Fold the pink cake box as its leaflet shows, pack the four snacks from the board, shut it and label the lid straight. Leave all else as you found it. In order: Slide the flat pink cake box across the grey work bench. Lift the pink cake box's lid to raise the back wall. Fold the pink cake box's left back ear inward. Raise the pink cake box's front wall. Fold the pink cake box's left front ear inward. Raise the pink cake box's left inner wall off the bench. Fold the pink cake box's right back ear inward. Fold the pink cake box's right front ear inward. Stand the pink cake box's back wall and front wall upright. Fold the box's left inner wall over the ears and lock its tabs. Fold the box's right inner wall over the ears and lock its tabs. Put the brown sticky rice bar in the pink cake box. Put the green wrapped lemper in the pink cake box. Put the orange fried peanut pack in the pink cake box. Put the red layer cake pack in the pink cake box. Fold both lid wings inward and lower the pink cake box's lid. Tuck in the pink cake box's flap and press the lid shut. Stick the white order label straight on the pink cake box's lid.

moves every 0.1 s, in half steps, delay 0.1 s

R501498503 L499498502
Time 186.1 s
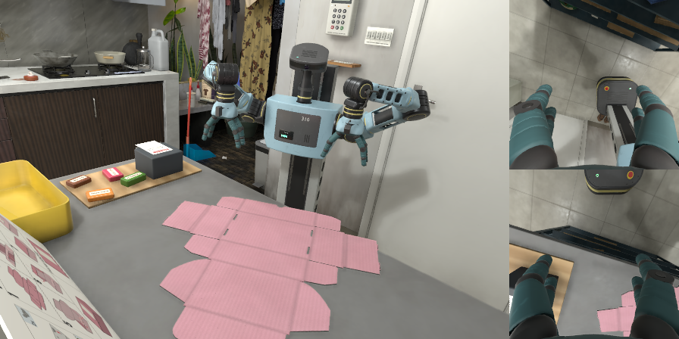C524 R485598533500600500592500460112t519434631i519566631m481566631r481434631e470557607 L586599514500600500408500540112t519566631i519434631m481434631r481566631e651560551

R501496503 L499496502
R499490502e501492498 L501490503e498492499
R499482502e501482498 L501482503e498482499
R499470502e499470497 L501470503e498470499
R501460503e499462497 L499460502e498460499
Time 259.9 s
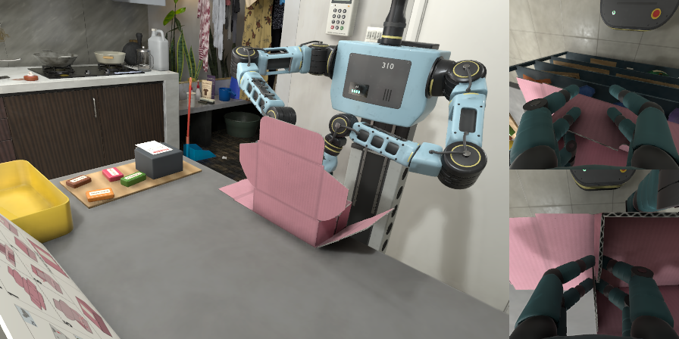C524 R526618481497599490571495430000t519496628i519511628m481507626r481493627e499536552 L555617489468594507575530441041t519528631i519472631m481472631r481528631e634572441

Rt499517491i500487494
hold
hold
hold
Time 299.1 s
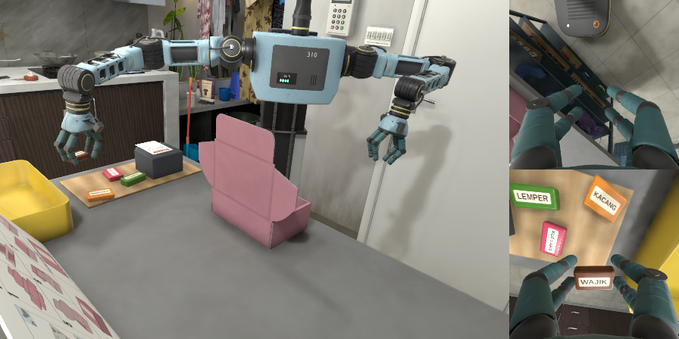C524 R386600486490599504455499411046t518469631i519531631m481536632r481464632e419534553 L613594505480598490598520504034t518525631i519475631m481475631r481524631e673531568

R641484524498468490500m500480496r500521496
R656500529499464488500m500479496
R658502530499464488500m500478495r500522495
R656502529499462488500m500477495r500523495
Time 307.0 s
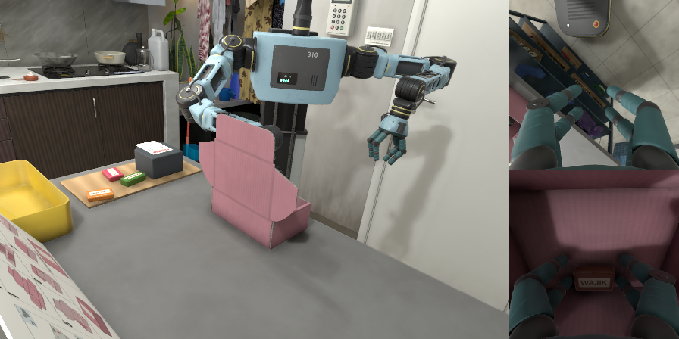C524 R512624451492599493570500428071t518456631i519544631m481542631r481458631e463563511 L613594505480597490598521504034t518525631i519475631m481475631r481524631e673531568

R499470502
R499440502
R500406500
R499384502e489456482
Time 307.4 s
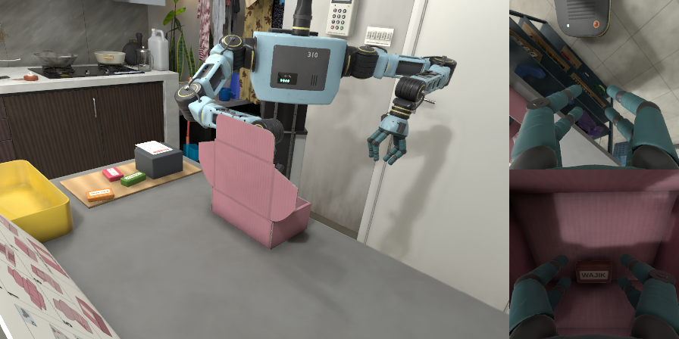C524 R512618451492599493570500428071t518456631i519544631m481544631r481456631e462562510 L613594505480597490598521504034t518525631i519475631m481475631r481524631e673531568

R488380516
R471394539503498499500
R442432577504496497500
R420472610506494496500
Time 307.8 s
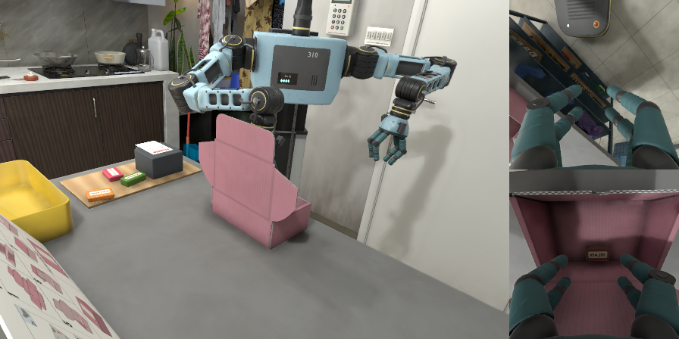C524 R509599455493599493570500429071t518456631i519544631m481544631r481456631e458555509 L613594505480597490598521504034t518525631i519475631m481475631r481524631e673531568

R407496629507492494500
R404502634509492495500
R404500634509492495500
R405500632509492495500
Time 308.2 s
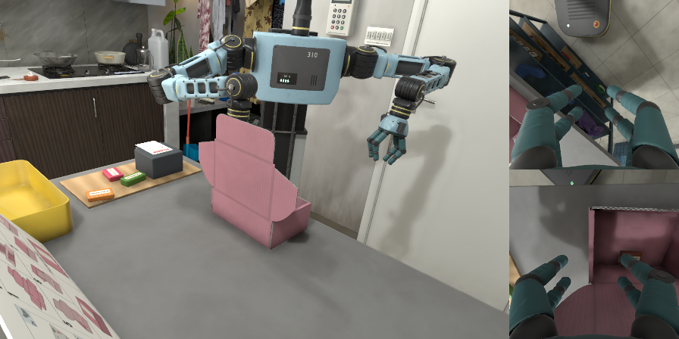C524 R494597476496600495573499432071t518456631i519544631m481544631r481456631e439554523 L613594505480597490598521504034t518525631i519475631m481475631r481524631e673531568

R396500624509492495500
R384500607508492497500
R364500573507490499500
R352500539505490498500
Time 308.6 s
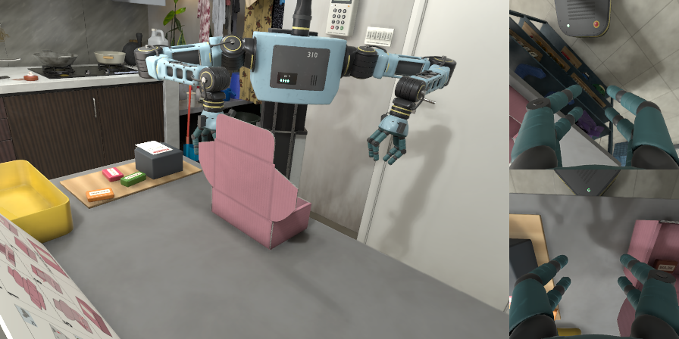C524 R476597496499600498577499436071t518456631i519544631m481544631r481456631e422540546 L613594505480597490598521504034t518525631i519475631m481475631r481524631e673531568

R343498510502492501500
R341498494498492504500e501422573
R341496490492492507500e507446556
R341496490489492508500
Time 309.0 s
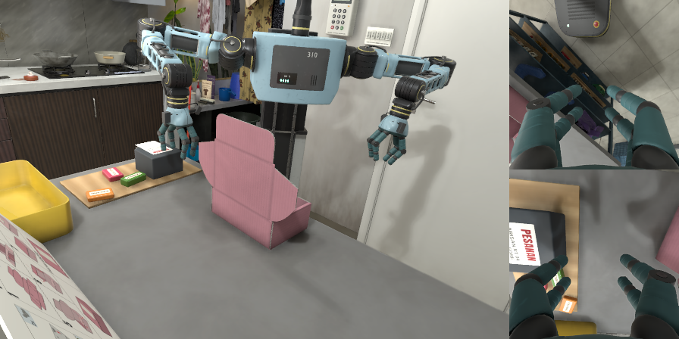C524 R449597497499600499580500440071t518456631i519544631m481544631r481456631e419521563 L613594505480597490598521504034t518525631i519475631m481475631r481524631e673531568

R345496492486492511500
R356502492486492511500
R396514496489494510500
R439528498492496507500
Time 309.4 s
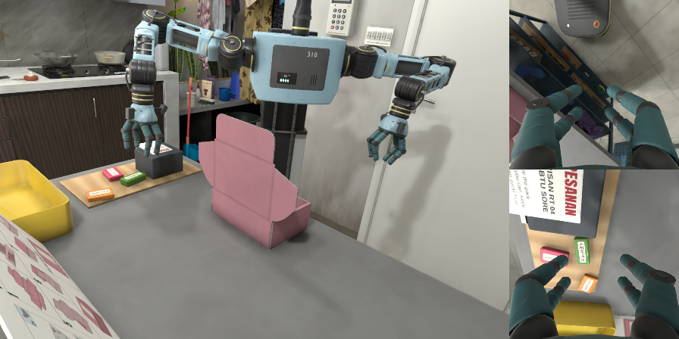C524 R423597495495599491583499444071t518456631i519544631m481544631r481456631e420514571 L613594505480597490598521504034t518525631i519475631m481475631r481524631e673531568

R476526500
hold
hold
hold
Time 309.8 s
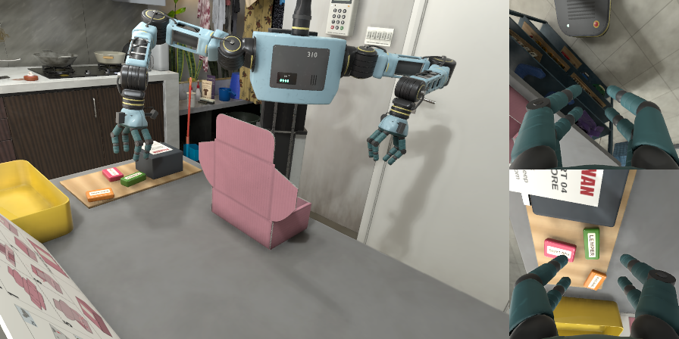C524 R418601495493599489584500445071t518456631i519544631m481544631r481456631e420514571 L613594505480598490598521504034t518525631i519475631m481475631r481524631e673531568

hold
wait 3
R504498502
hold
hold
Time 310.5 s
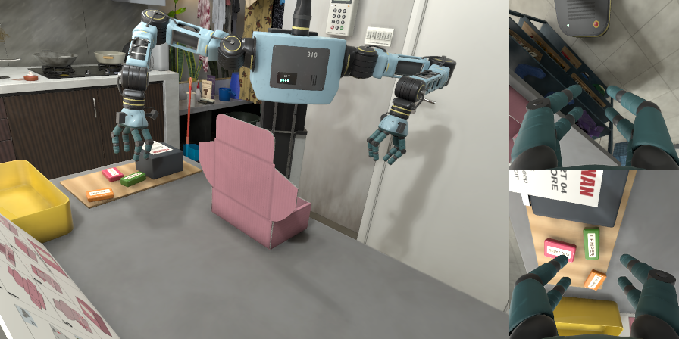C524 R418601495492599488584500445071t518456631i519544631m481544631r481456631e420514571 L613594505480598490598520504034t518525631i519475631m481475631r481524631e673531568

hold
R500520500t500505500i500495500m500495500r500505500
R498542499500498500500
R500564500t500505500i500495500m500495500
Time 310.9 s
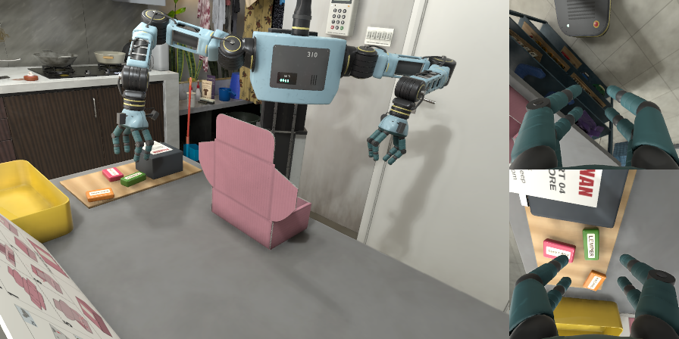C524 R419602495492599489584500445067t518459631i519542631m481542631r481458631e420514571 L613594505480597490598521504034t518525631i519475631m481475631r481524631e673531568

R499572502t500505500i500495500m500495500r500505500
R501574503t500505500i500495500m500495500r500505500
R500570504t501500500i500499500m500499500r500501500
R501558503t500504499i500494499m500494499r500506499
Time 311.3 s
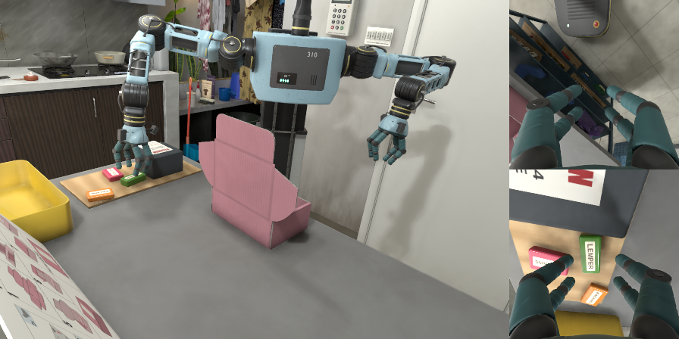C524 R418615494493599489584500446056t518465631i519536631m481536631r481463631e419519566 L613594505480597490598521504034t518525631i519475631m481475631r481524631e673531568

R501544503t500501500i500499500m500499500r500501500
R501524503t500504500i500494500m500494500r500506500
R501510503t500500501i500500501m500500501r500500501
Rr500499500
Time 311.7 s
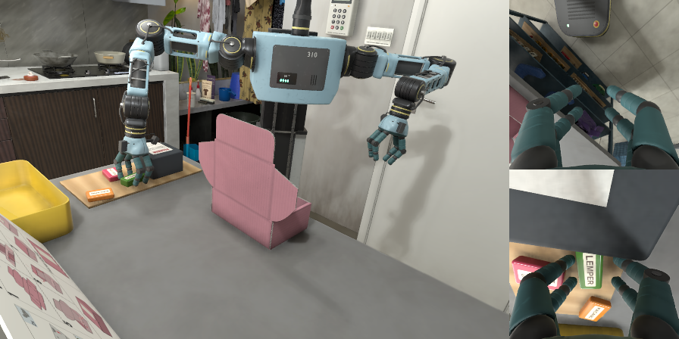C524 R418622495493599489584500446050t518467631i519533631m481533631r481467631e418523563 L613594505480598490598520504034t518525631i519475631m481475631r481524631e673531568

Rt500499500i500502500m500502500r500499500
Rr500499500
Rt500505500i500495500m500495500r500505500
Rt500505500i500495500m500495500
Rt500505500i500495500m500495500r500505500
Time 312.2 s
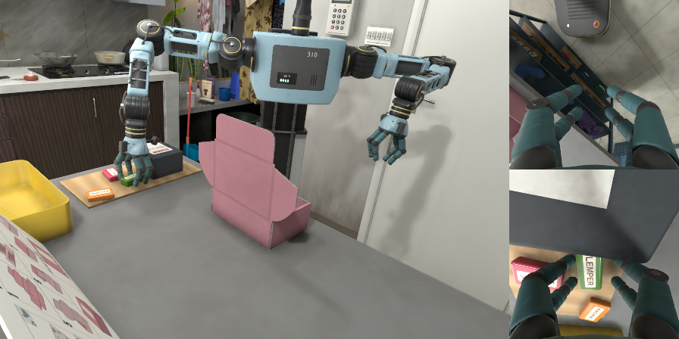C524 R418622495493599489584500446048t518468631i519532631m481532631r481468631e418523563 L613594505480598490598521504034t518525631i519475631m481475631r481524631e673531568

Rt500506500i500494500m500495500r500505500
Rt500506500i500494500m500494500r500505500
Rt500506500i500494500r500506500
Rt500506500i500494500m500494500r500506500
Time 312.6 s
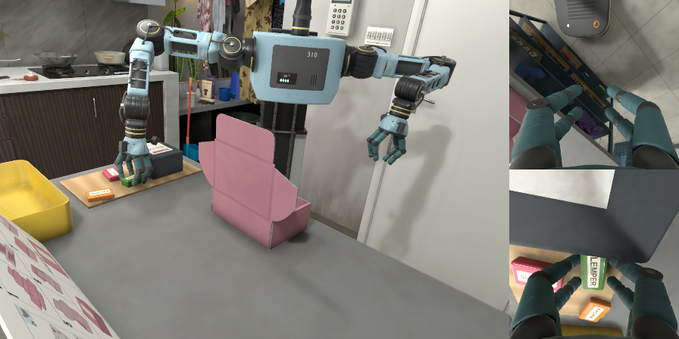C524 R418622495493599488584500446034t518475631i519526631m481526631r481473631e418523563 L613594505480597490598521504034t518525631i519475631m481475631r481524631e673531568

Rt500501500i500499500m500494500r500506500
Rt500502499i500497499m500498499r500502499
Rt500505498i500491497m500493498r500507498
Rt500509497i500486496m500488496r500512496
Rt500510497i500484495m500486495r500515495
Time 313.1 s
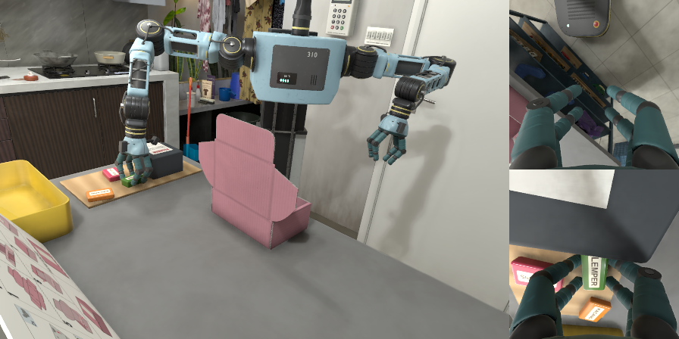C524 R418622495493599488584500446031t518477631i519524631m481524631r481476631e418523563 L613594505480598490598520504034t518525631i519475631m481475631r481524631e673531568

Rm500486496r500514496
hold
hold
R499498502
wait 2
R501494503
R501470503
R501440503
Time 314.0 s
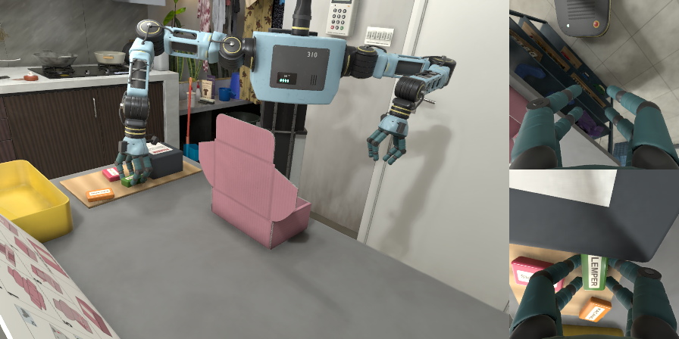C524 R418622495493599489584500446030t518478631i519524631m481523631r481477631e418523563 L613594505480598490598520504034t518525631i519475631m481475631r481524631e673531568

R497404501
R499382502
R525384503503502499500
R559402506506502496500
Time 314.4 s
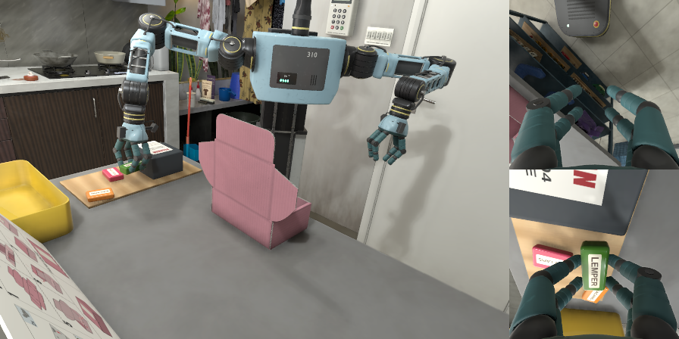C524 R418609495492599488584500446030t518478631i519524631m481523631r481477631e419517568 L613594505480598490598520504034t518525631i519475631m481475631r481524631e673531568

R604442509512506493500
R636476511516508490500
R654498515516508490500
R661502515513508491500
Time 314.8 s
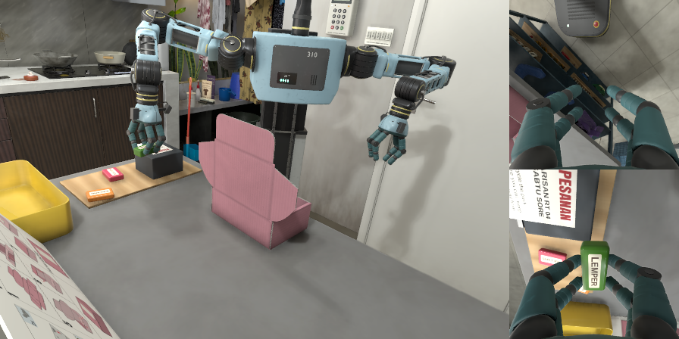C524 R432596496495600494582501443030t518478631i519524631m481523631r481477631e420514569 L613594505480598490598520504034t518525631i519475631m481475631r481524631e673531568

R660500517508510493500
R661500515504510495500
R658500501501510498500
R656500482498510499500e527626387
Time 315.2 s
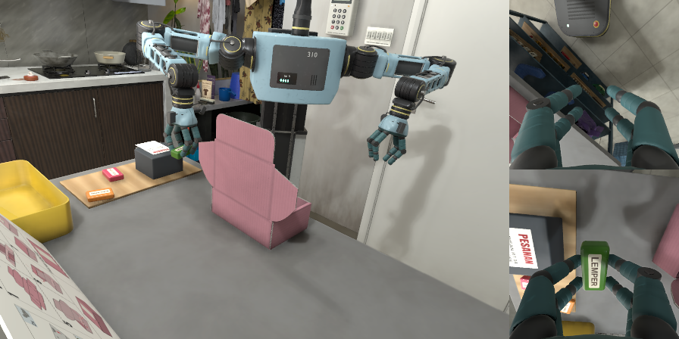C524 R459597498498600500579501439030t518478631i519524631m481523631r481477631e419524560 L613594505480598490598520504034t518525631i519475631m481475631r481524631e673531568

R645500451495510502500e553634368
R635500424494508504500e580622357
R625500406493508506500
R619498397491508505500
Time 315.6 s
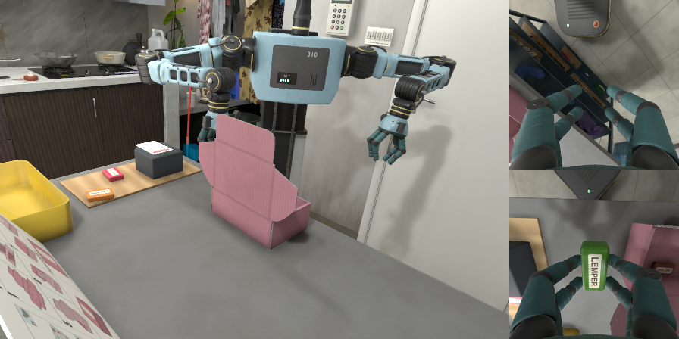C524 R485597491497600498576501435030t518478631i519524631m481523631r481477631e426546539 L613594505480598490598520504034t518525631i519475631m481475631r481524631e673531568

R618498394490508507500
R615498395490508507500e621516393
R613500396490508507500e620492404
R603502402490506507500e612482422
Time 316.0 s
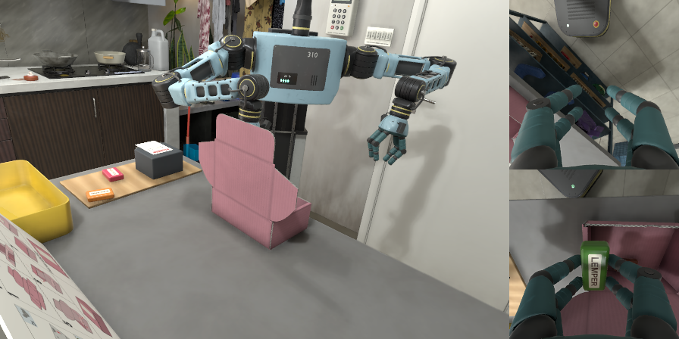C524 R505597473493600495572502431030t518478631i519524631m481523631r481477631e446557517 L613594505480598490598520504034t518525631i519475631m481475631r481524631e673531568

R571520429491504505500
R537534462493502501500
R510532487
R499520497
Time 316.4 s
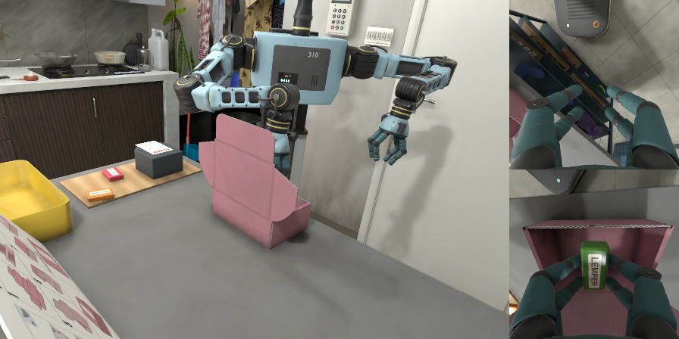C524 R520599459489599492570502428030t518478631i519524631m481523631r481477631e462555507 L614594504480597490598521504034t518525631i519475631m481475631r481524631e673531568

hold
R497502501
hold
hold
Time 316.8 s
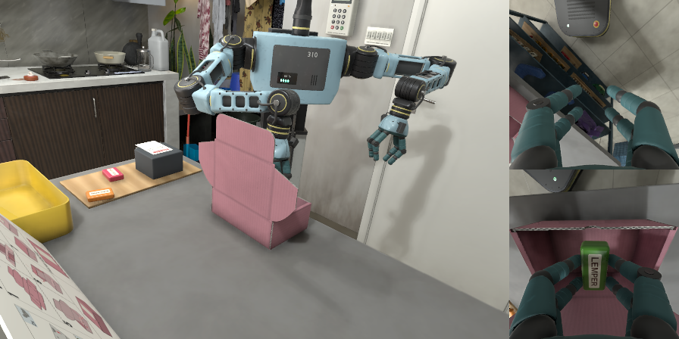C524 R520602459490599490570501428030t518478631i519524631m481523631r481477631e463556507 L613594505480597490598521504034t518525631i519475631m481475631r481524631e673531568

hold
R495498502
hold
R495498502
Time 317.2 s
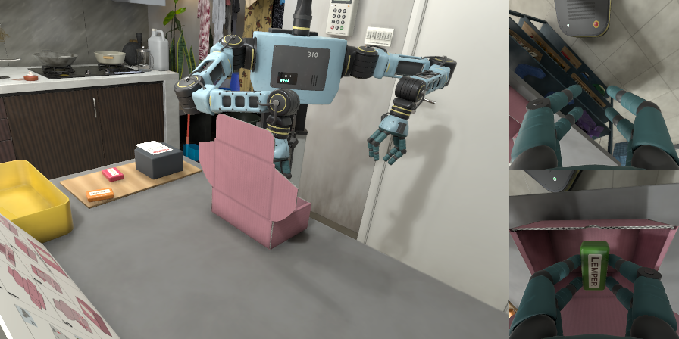C524 R520602459490599490570500428030t518478631i519524631m481523631r481477631e462556507 L613594505480597490598521504034t518525631i519475631m481475631r481524631e673531568

hold
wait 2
R499522502500498500500
R497546501
R497572501500496500500
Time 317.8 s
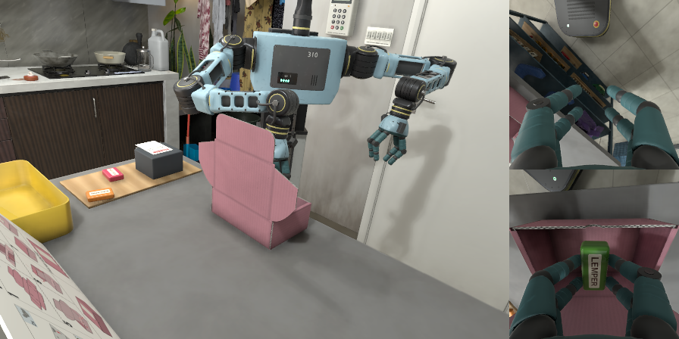C524 R519603459490599490570500429030t518478631i519524631m481523631r481477631e462556507 L613594505480597490598521504034t518525631i519475631m481475631r481524631e673531568

R496582500
R497576501
R497558501
R497540501
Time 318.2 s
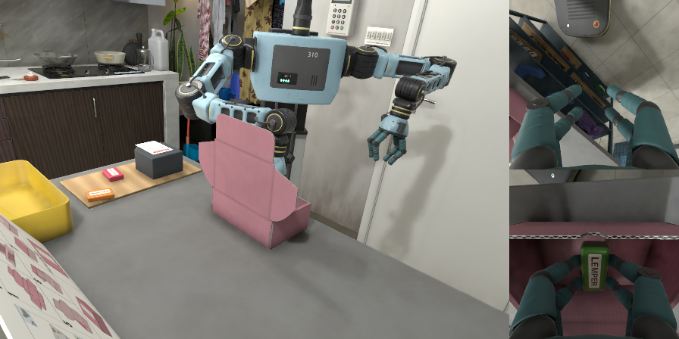C524 R519616459490599491571501430030t518478631i519524631m481523631r481477631e463561509 L613594505480597490598521504034t518525631i519475631m481475631r481524631e673531568

R496528500
R490516493
R484508488
R485506489
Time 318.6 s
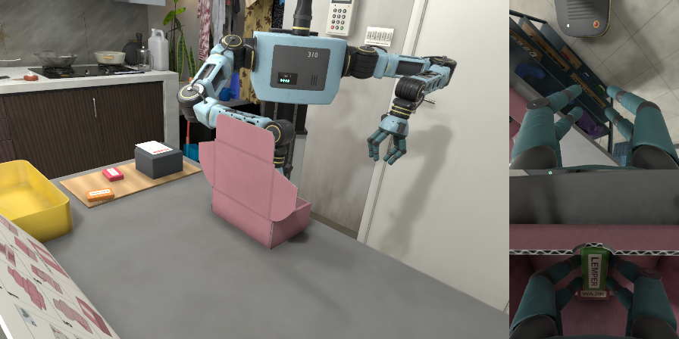C524 R519622458490599490571501430030t518478631i519524631m481523631r481477631e464563510 L613594505480597490598521504034t518525631i519475631m481475631r481524631e673531568

R490506493
hold
R497502501
hold
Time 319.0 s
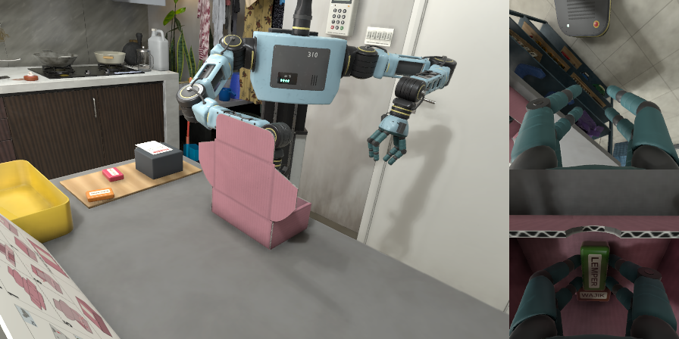C524 R517623456490599490571500430030t518478631i519524631m481523631r481477631e463563510 L613594505480597490598521504034t518525631i519475631m481475631r481524631e673531568

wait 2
Rt500504499i500492498m500493498r500507498
Rt500500501i500501500m500501500r500501500
Rt500498500i500502500m500502500r500498500
Rt500496500i500504500m500504500r500496500
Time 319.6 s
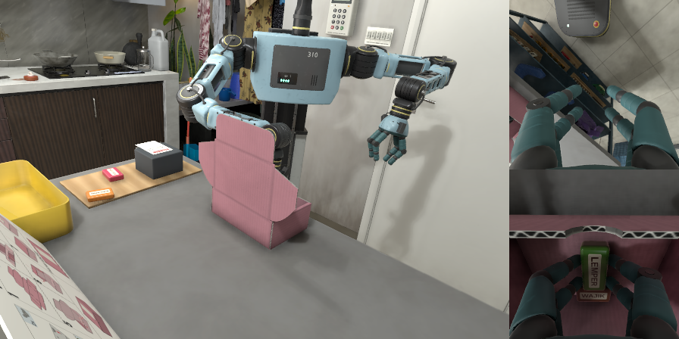C524 R517623456490599490571500430032t518477631i519525631m481524631r481476631e463563510 L613594505480597490598521504034t518525631i519475631m481475631r481524631e673531568

Rt500492499i500507500m500507500r500492500
hold
Ri500504500r500496500
Rt500498500i500501500
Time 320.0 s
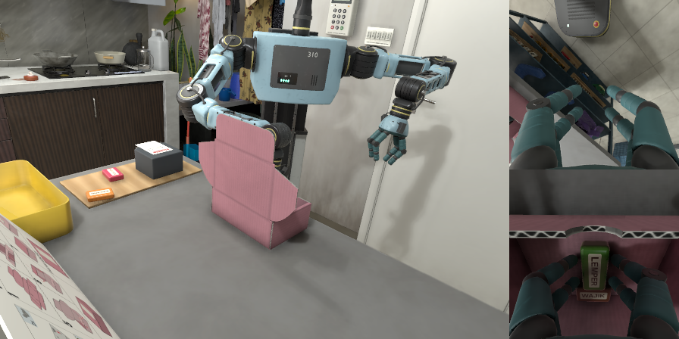C524 R517623456490599490571500430046t518469631i519531631m481530631r481469631e463563510 L613594505480597490598521504034t518525631i519475631m481475631r481524631e673531568

R499486502
R499460502
R499426502
R500396500
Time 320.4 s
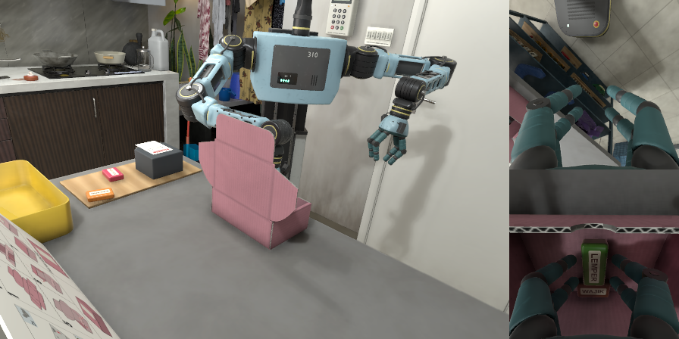C524 R517620456490599490571500430047t518468631i519532631m481531631r481469631e463562510 L613594505480597490598521504034t518525631i519475631m481475631r481524631e673531568

R495384506e488456483
R483384518503502499500
R459410545504504497500
R427450576504506495500
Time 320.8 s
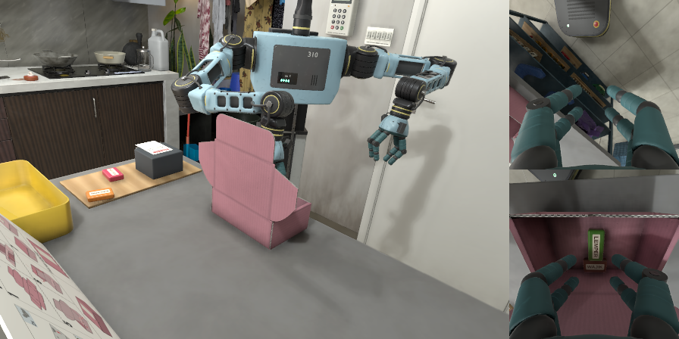C524 R516601458490599490571500429047t518468631i519532631m481531631r481469631e460556508 L613594505480597490598521504034t518525631i519475631m481475631r481524631e673531568

R403482603507508494500
R393498616508508493500
R394502618510508493500
R397502617510508493500
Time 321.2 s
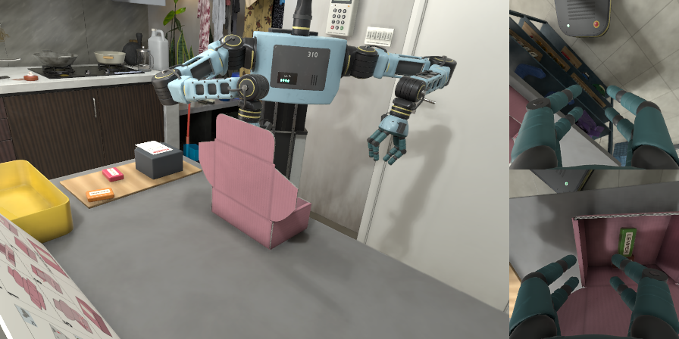C524 R500597474494600493568499427047t518468631i519532631m481532631r481469631e443554518 L613594505480597490598521504034t518525631i519475631m481475631r481524631e673531568

R393500611510508493500
R386500603510510493500
R373500578509510495500
R360500540506510496500
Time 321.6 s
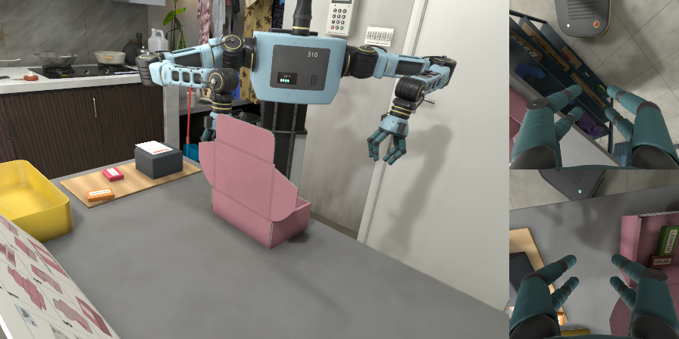C524 R482597492498600497564499423047t518468631i519532631m481532631r481469631e425545539 L613594505480597490598521504034t518525631i519475631m481475631r481524631e673531568

R353498498505510498500
R354498467503510499500
R357498451502508501500
R357498446500508500500
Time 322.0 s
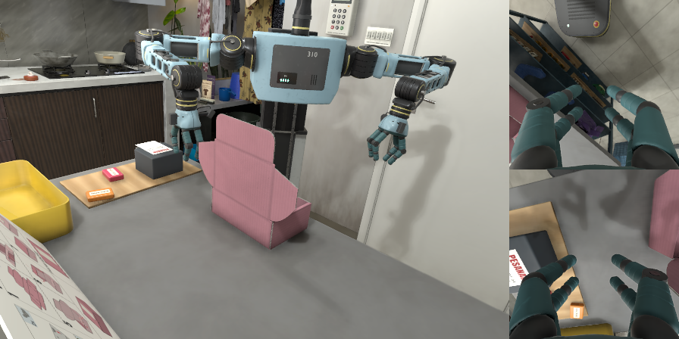C524 R457597492500600500560500420047t518468631i519532631m481532631r481469631e419529556 L613594505480597490598521504034t518525631i519475631m481475631r481524631e673531568

R356498448499508502500
R356498448499508502500
R359498447499508502500
R359500447499508502500
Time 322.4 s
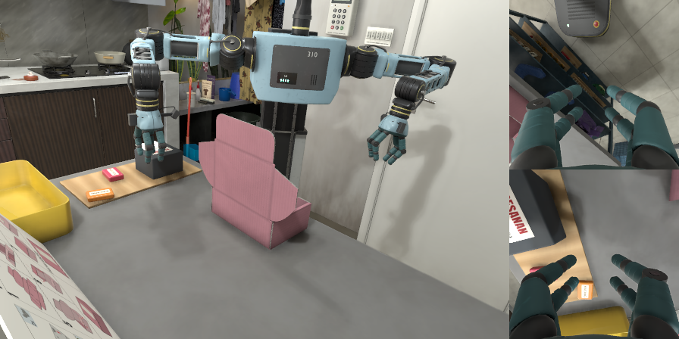C524 R433596482501600500556500417047t518468631i519532631m481532631r481469631e419528557 L613594505480597490598521504034t518525631i519475631m481475631r481524631e673531568

R362500446499510502500
R365500448498508504500
R392510461498506504500
R433528478498504504500
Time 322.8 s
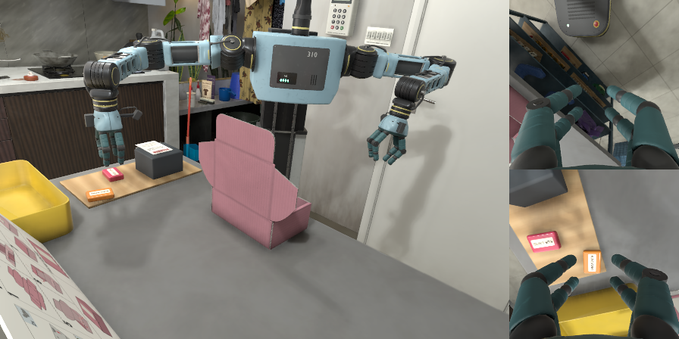C524 R409596473501600500552500414047t518468631i519532631m481532631r481469631e420535550 L613594505480597490598521504034t518525631i519475631m481475631r481524631e673531568

R471534491
R492524498
hold
hold
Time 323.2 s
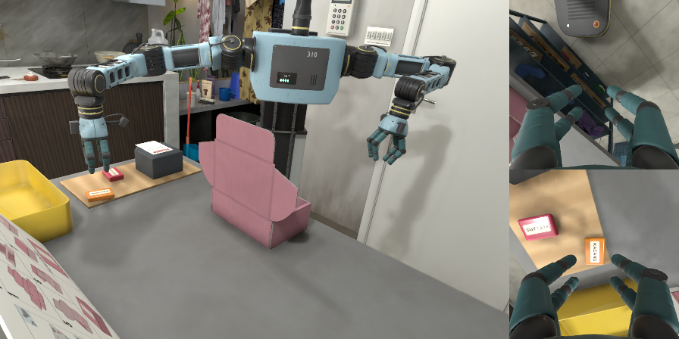C524 R402601471500600500551500414047t518468631i519532631m481532631r481469631e422539545 L613594505480598490598520504034t518525631i519475631m481475631r481524631e673531568

hold
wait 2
R504498502
R505498503
hold
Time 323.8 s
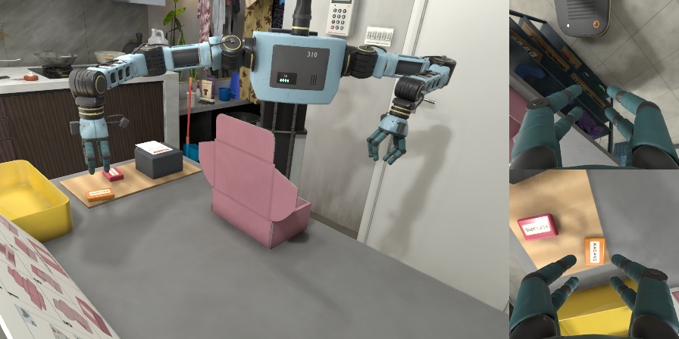C524 R403601471500600500551500414047t518468631i519532631m481532631r481469631e422539545 L613594505480598490598520504034t518525631i519475631m481475631r481524631e673531568

hold
hold
R501528498t500494500i500506500m500506500r500494500e503506488
R502558496t500492500i500508500m500509500r500491500e507516481
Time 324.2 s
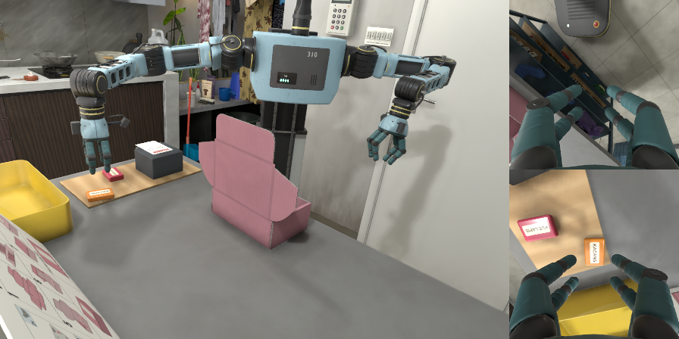C524 R403601471500600500551500414048t518468631i519532631m481532631r481469631e422539545 L613594505480598490598520504034t518525631i519475631m481475631r481524631e673531568

R502590496
R500602500
R501590503500500500500m500502500
R501564503
